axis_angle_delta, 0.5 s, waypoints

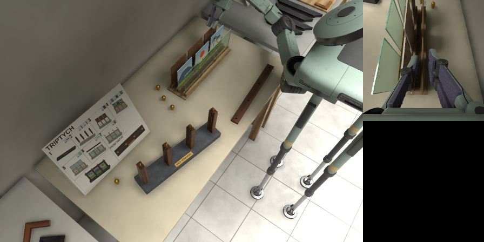R 752 -85 188, 1 71 -71, 100 -1 0, 20. Base. Camera 89 1081 1360, 31 -42 -85, -80 -59 0

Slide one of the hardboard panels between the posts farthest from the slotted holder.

position: 0.0 0.0 -1.4; rotation: 0.14 0.03 -0.99 0.1
base: 0.0 0.0 0.0
